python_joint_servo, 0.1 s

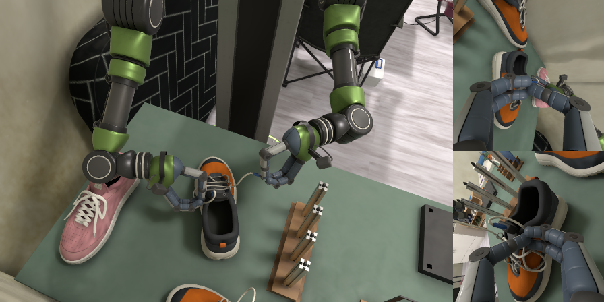R joints 3 21 35 78 -104 18, 505 -23 103, 17 82 -55, 61 -52 -60, 0, tips 0 -5 131, 12 3 132, -12 4 133. L joints 12 -19 92 105 -71 48, 465 103 190, 67 -56 -49, 9 -60 80, 0, tips 0 6 129, 12 -4 131, -12 -6 131. Torso joints 803. Base. Camera 810 71 790, -55 -8 -83, -22 98 4
right.servo_j([0.053, 0.360, 0.613, 1.362, -1.809, 0.311])
right.gripper.move(0.000)
right.move_thumb(0.000, -0.005, 0.131)
right.move_index(0.012, 0.003, 0.132)
right.move_middle(-0.012, 0.004, 0.133)
left.servo_j([0.210, -0.329, 1.609, 1.833, -1.231, 0.840])
left.gripper.move(0.000)
left.move_thumb(0.000, 0.006, 0.129)
left.move_index(0.012, -0.004, 0.131)
left.move_middle(-0.012, -0.006, 0.131)
torso.move(0.803)
base.move(0.000, 0.000, 0.000)

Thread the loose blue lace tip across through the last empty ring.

right.servo_j([0.052, 0.361, 0.608, 1.362, -1.807, 0.308])
right.move_thumb(0.000, 0.001, 0.127)
right.move_index(0.012, -0.002, 0.129)
right.move_middle(-0.012, -0.004, 0.129)
left.move_thumb(0.000, 0.005, 0.128)
left.move_middle(-0.012, -0.003, 0.129)
